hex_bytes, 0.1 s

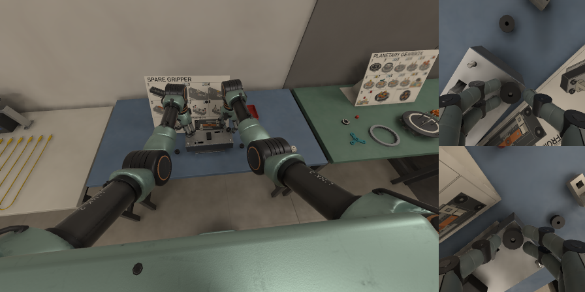R 48 632 520, 0 100 0, 86 0 -51, 26, tips 0 -22 145, 12 21 146, -12 21 147. L -162 632 498, 1 100 0, -64 0 77, 27, tips 0 22 145, 12 -22 147, -12 -21 147. Base. Camera 1530, 0 84 54, 100 0 0

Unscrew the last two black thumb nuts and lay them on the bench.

80280180B8017FCA95CAD8008008008008008008008008007F67FC80381280BA94C96800800800800800800800800800800800800
